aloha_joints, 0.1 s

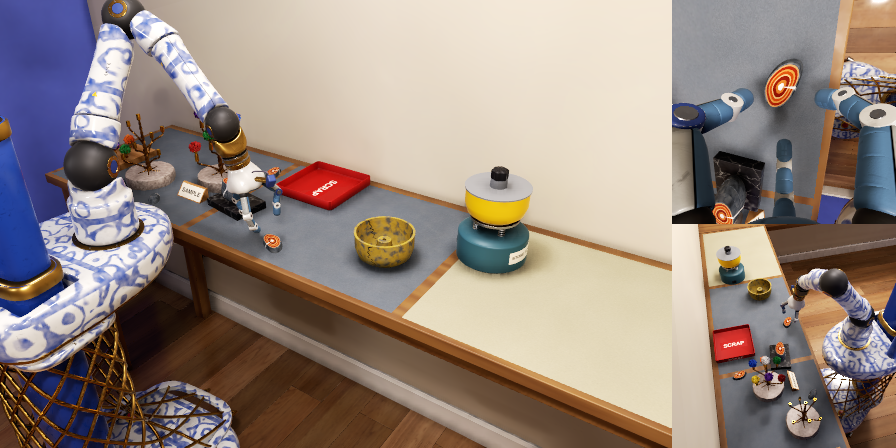R joints -20 35 -79 140 68 39 107, 292 -261 931, 16 -18 -97, -78 59 -23, 66, tips 0 -41 147, 35 21 147, -35 21 146. Torso joints 550. Base. Camera -694 -1073 1631, 74 45 -50, 50 -86 -3
[-0.345, 0.606, -1.386, 2.436, 1.188, 0.672, 1.861, 0.46, 0.000, -0.041, 0.147, 0.035, 0.021, 0.147, -0.035, 0.021, 0.146, 0.550, 0.000, 0.000, 0.000]

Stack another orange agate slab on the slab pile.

[-0.334, 0.623, -1.376, 2.421, 1.177, 0.688, 1.878, 0.47, 0.000, -0.041, 0.146, 0.035, 0.020, 0.147, -0.036, 0.021, 0.147, 0.550, 0.000, 0.000, 0.000]
